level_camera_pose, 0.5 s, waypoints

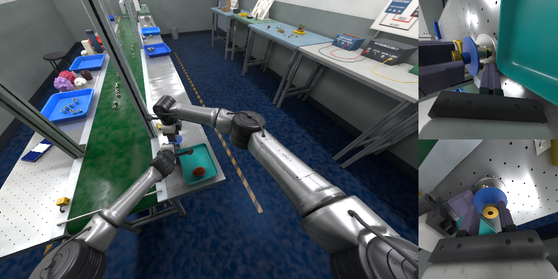R -175 517 456, 0 100 0, 7 0 100, 38. L -185 566 415, -4 55 83, 3 84 -55, 0. Base. Head -38 50. Camera 590, 0 77 64, 100 0 0
R456629364500600500507500600038 L454641354496555583503584445000 B500500500 E500500

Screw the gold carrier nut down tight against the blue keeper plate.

R456629363500600500411500545000 L454643353495556583503583444000
